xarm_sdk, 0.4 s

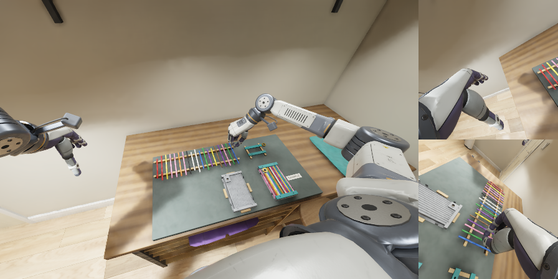R 500 -346 914, 0 0 -100, 25 97 0, 0, tips 16 40 122, 17 52 123, 6 44 71, -10 40 62, -21 40 56. L 545 200 1069, 0 0 -100, -100 0 0, 96, tips 15 12 123, 21 -106 124, 4 -106 125, -13 -107 122, -28 -104 102. Base. Camera 122 -34 1430, 64 -30 -71, -42 -91 0
right.set_servo_cartesian([500.4, -345.8, 914.3, -179.8, -0.2, 165.3])
right.set_gripper_position(0)
right.move_thumb(15.5, 40.2, 122.3)
right.move_index(16.9, 51.8, 122.8)
right.move_middle(6.4, 43.6, 70.7)
right.move_ring(-9.8, 40.1, 62.2)
right.move_little(-21.0, 40.0, 56.0)
left.set_servo_cartesian([544.9, 200.5, 1069.4, -180.0, 0.0, -89.9])
left.set_gripper_position(850)
left.move_thumb(15.1, 12.0, 123.1)
left.move_index(21.1, -105.6, 124.2)
left.move_middle(4.0, -106.2, 125.3)
left.move_ring(-12.5, -106.9, 121.5)
left.move_little(-28.1, -104.4, 102.2)
base.move(0.0, 0.0, 0.0)

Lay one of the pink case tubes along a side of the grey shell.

right.set_servo_cartesian([550.2, -318.7, 861.5, -179.7, -0.1, 165.3])
right.move_thumb(15.6, 38.4, 123.2)
right.move_index(15.9, 55.8, 123.9)
right.move_middle(5.4, 43.6, 70.8)
right.move_ring(-9.6, 40.9, 63.3)
right.move_little(-20.7, 39.4, 57.3)
left.set_servo_cartesian([545.6, 200.6, 1068.9, -180.0, 0.0, -89.9])
base.move(0.0, 0.3, 0.0)
